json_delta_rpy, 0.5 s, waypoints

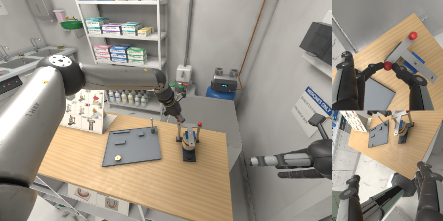R 393 -187 364, 20 64 -74, 42 -74 -52, 126, tips 0 -75 145, 23 74 147, 0 74 147, -23 74 147. L 713 92 179, 34 -27 -90, -66 -75 -2, 16, tips 0 18 144, 23 -86 142, 0 -16 146, -23 -79 145. Base. Camera 139 19 696, 76 19 -62, 24 -97 0

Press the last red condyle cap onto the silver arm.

{"right": {"position": {"x": -0.1, "y": 0.2, "z": 0.1}}, "left": {"position": {"x": 1.4, "y": -6.4, "z": -9.0}, "rotation": {"roll": 0.1, "pitch": 0.1, "yaw": -2.0}, "grip": 0.01, "thumb": {"thumb_x": 0.0, "thumb_y": -12.8, "thumb_z": -5.5}, "index": {"index_x": 0.0, "index_y": -3.8, "index_z": -2.8}, "middle": {"middle_x": 0.0, "middle_y": 20.3, "middle_z": -8.5}, "ring": {"ring_x": 0.0, "ring_y": -0.1, "ring_z": -0.1}}, "base": {"forward": 0.1, "left": 0.0, "turn_left": 0.0}}
